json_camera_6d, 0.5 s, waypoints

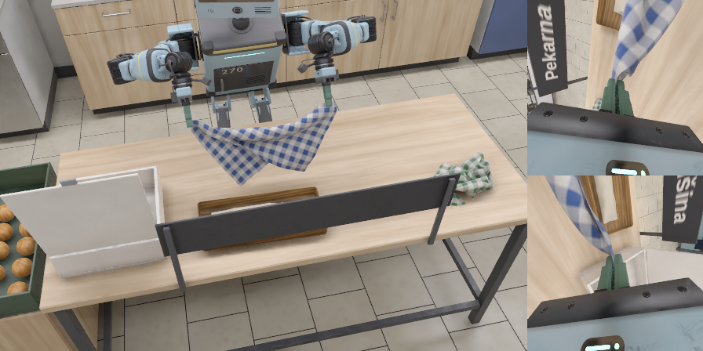R -252 -176 1694, 15 98 14, 13 13 -98, 2. L 229 -255 1751, 15 98 15, -13 -14 98, 2. Base. Camera 1386, -3 -70 -71
{"right": {"position": [-0.252, -0.176, 1.694], "rotation": [0.980, -0.168, 0.108, 0.130, 0.125, -0.984], "gripper": 0.002}, "left": {"position": [0.229, -0.255, 1.751], "rotation": [-0.981, 0.163, -0.109, -0.132, -0.135, 0.982], "gripper": 0.002}, "base": [0.000, 0.000, 0.000]}

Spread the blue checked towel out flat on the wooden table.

{"right": {"position": [-0.255, -0.165, 1.721], "rotation": [0.980, -0.172, 0.104, 0.133, 0.166, -0.977], "gripper": 0.000}, "left": {"position": [0.230, -0.244, 1.778], "rotation": [-0.981, 0.166, -0.106, -0.135, -0.175, 0.975], "gripper": 0.000}, "base": [0.000, 0.000, 0.000]}
